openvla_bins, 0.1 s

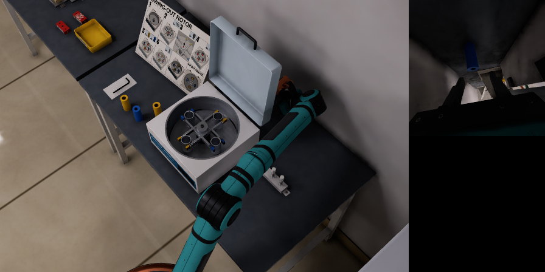R 287 -144 1920, -50 -11 86, -70 63 -33, 56. Base. Camera 1709, -5 -51 -86

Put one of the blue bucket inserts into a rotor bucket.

126 125 130 128 127 128 129 128 128 128
